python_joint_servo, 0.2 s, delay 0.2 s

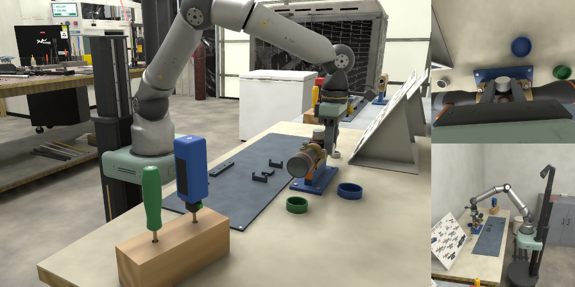R joints 24 40 43 87 -29 64 26, 608 47 96, 0 0 -100, -1 -100 0, 33. Torso joints 470. Base. Camera 785 -859 378, -48 82 -30, 87 50 -2
arm.servo_j([0.413, 0.703, 0.752, 1.520, -0.507, 1.122, 0.455])
arm.gripper.move(0.033)
torso.move(0.470)
base.move(0.000, 0.000, 0.000)

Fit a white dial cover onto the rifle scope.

arm.gripper.move(0.048)
